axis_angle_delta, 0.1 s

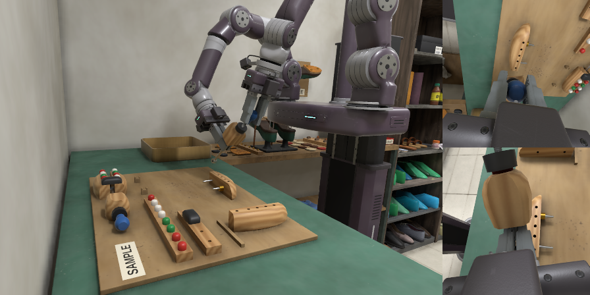R 392 -18 139, -18 68 -71, 97 24 -1, 7. L 370 80 227, 18 -23 -96, 98 6 17, 27. Base. Camera 778 733 298, -43 -88 -19, -90 44 3

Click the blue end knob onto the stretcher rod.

right position: 0.0 0.0 0.1; rotation: 0.98 -0.16 0.14 0.2; gripper: 0.0
left position: 0.1 -0.4 -0.2; rotation: -0.37 0.83 -0.42 0.1; gripper: 0.0
base: 0.0 0.0 0.0
